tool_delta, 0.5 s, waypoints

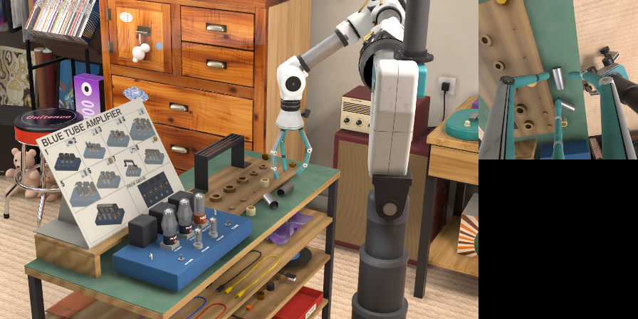R 159 917 2235, 0 100 0, 30 0 -95, 61, tips 0 -29 200, 25 14 200, -46 27 200. Base. Camera 992, 0 37 93, 100 -1 0

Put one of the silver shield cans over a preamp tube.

R497501560500500476501t500500500i500500500m500500500 B500500500
